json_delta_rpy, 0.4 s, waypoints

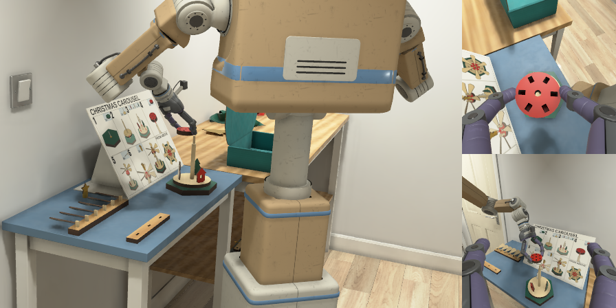R 400 -112 1252, 12 99 -7, 99 -12 -2, 126, tips 0 -74 146, 0 74 147. L 423 179 1004, 32 -55 -77, -87 -50 0, 53, tips 0 33 145, 0 -36 146. Base. Camera -1459 659 1467, 91 -31 -27, -30 -95 7

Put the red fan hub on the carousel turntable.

{"right": {"position": {"x": 0.2, "y": -0.6, "z": 0.0}, "rotation": {"roll": 0.0, "pitch": -0.1, "yaw": 0.0}}, "left": {"position": {"x": 14.9, "y": -31.5, "z": -6.5}, "rotation": {"roll": 0.1, "pitch": 0.1, "yaw": 0.5}, "grip": 0.30, "thumb": {"thumb_x": 0.0, "thumb_y": -28.0, "thumb_z": -9.5}, "index": {"index_x": 0.0, "index_y": 41.2, "index_z": -14.9}}, "base": {"forward": -0.1, "left": 0.2, "turn_left": 0.0}}
